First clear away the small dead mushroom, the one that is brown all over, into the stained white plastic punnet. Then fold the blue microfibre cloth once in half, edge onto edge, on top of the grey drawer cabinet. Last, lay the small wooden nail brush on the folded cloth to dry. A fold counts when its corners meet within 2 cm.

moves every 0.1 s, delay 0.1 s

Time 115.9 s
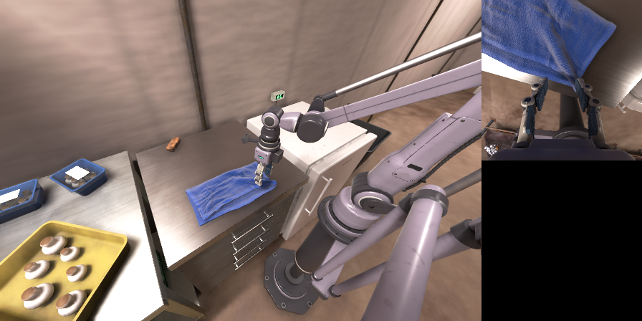C543 R519614348499600500559500581052

R517504502500482499500
R515505501500482500500
R513507501501483500500
R510511501501489500500
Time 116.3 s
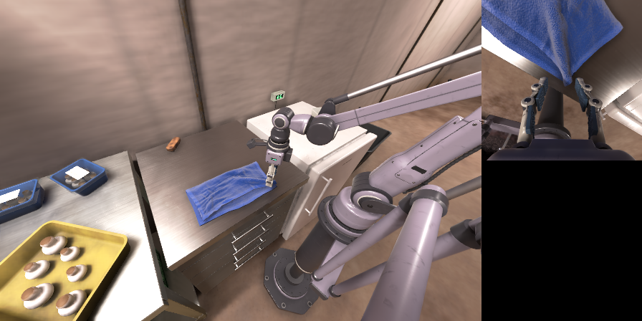C543 R527616349500600500535500594052

R508516501500494500500
R505520500
R502520500
R500512500
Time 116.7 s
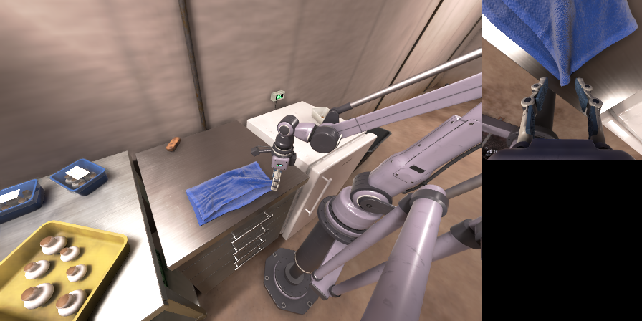C543 R530623349499600500523500597052

hold
hold
hold
R500500500500500500460
R500500500500500500460
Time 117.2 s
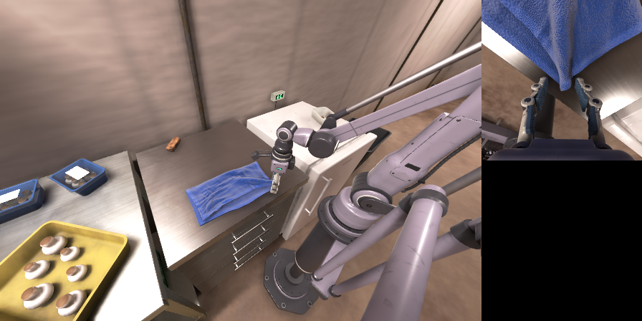C543 R530626349500600500524500597052

R500500500500500500460
R500500500500500500468
hold
hold
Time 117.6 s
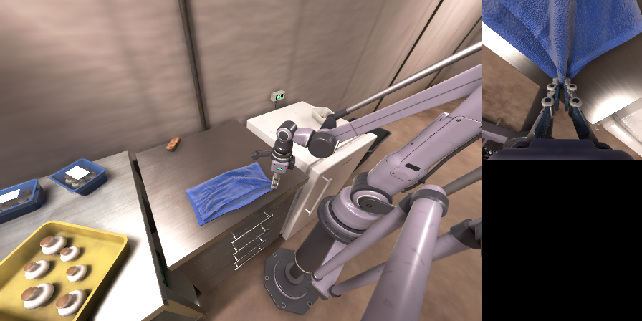C543 R530626349500600500524500597004

hold
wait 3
R498488499
R495477498
R494476498
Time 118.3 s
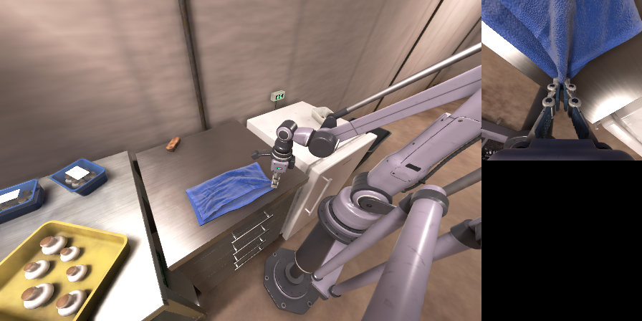C543 R530624349500600500524500597003

R493480498
R495488499
hold
hold
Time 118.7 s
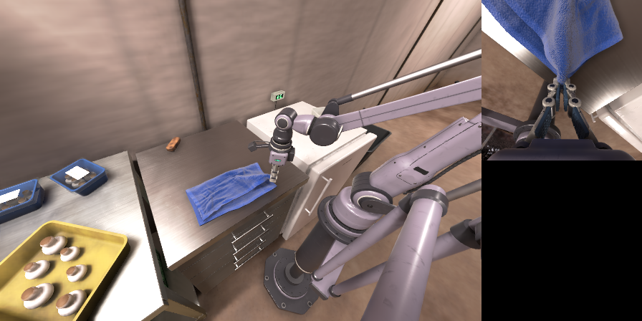C543 R528615348500600500523500597003

R500500500
hold
R500500500500500500540
R500500500500500500540
R500500500500500500540
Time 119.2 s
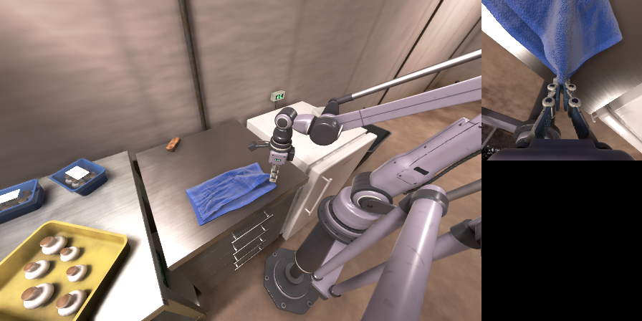C543 R527615348500600500523500597009

R500500500500500500536
hold
hold
hold
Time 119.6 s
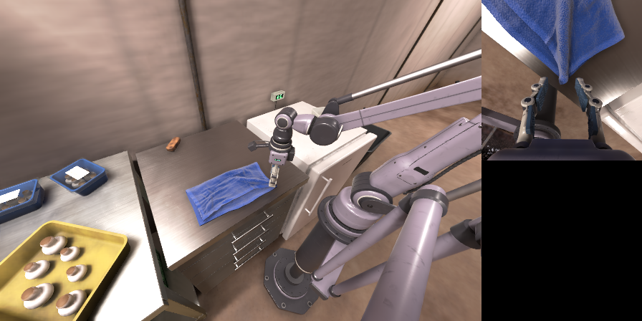C543 R527615348500600500523500597052

hold
R496500499500503500494
R491500499500508500500
R487501499500512500500
R484501498500514500500
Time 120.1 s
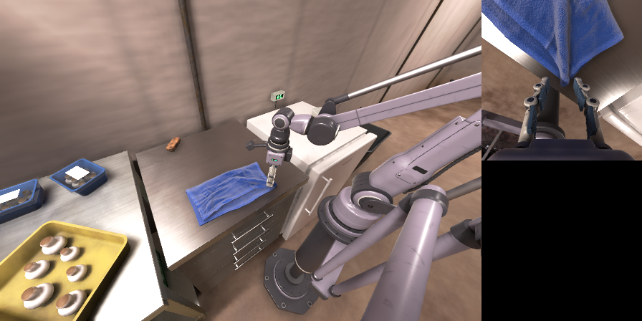C543 R525615348500600500531500595046

R482500498500515500500
R482500498500516500500
R482501498500517500500
R481501498500517500500
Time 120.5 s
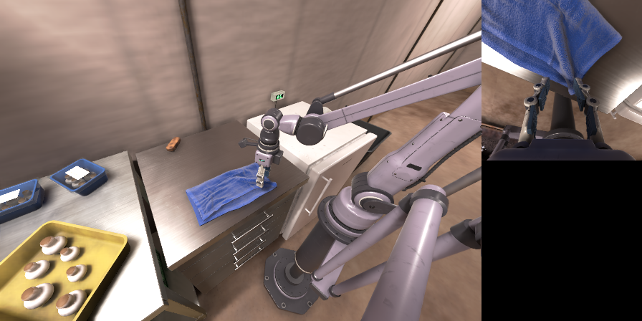C543 R517615347500600501553499585046

R482501498500517500500
R483502498500516501500
R484504498499515501500
R485506497499515500500
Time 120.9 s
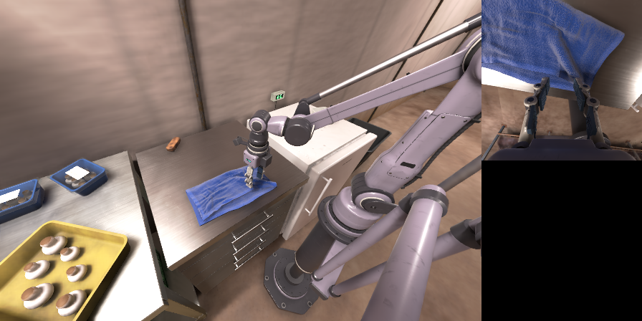C543 R509616346500600501572500569046

R483510496500513500500
R481515496500509500500
R483517496500507500500
R488515497500506500500
